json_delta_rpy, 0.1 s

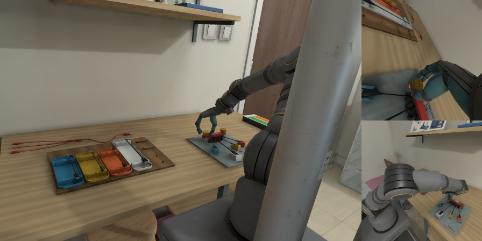R 498 -200 51, -1 -1 -100, 84 54 -1, 30, tips 13 18 104, 21 61 106, 5 61 106. Base. Camera -179 406 409, 77 -54 -33, -55 -83 9

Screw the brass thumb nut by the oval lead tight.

{"arm": {"position": {"x": 0.2, "y": 0.5, "z": -0.1}, "rotation": {"roll": -0.3, "pitch": -0.1, "yaw": 11.5}}}
